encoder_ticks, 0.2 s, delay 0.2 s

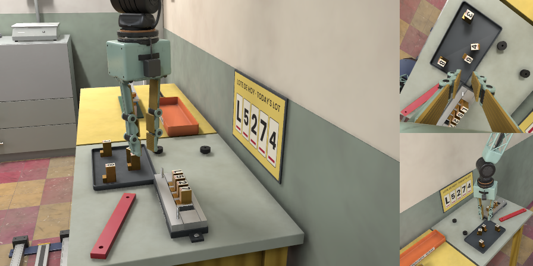R joints 38 41 114 -1 26 119, 579 -435 90, -1 0 -100, 41 -91 0, 32. Torso joints 163. Camera -301 -327 443, 90 -25 -35, -27 -96 0
2482,2514,3340,2035,2344,3402,32,163

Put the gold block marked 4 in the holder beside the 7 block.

2432,2543,3272,2057,2377,3320,32,163
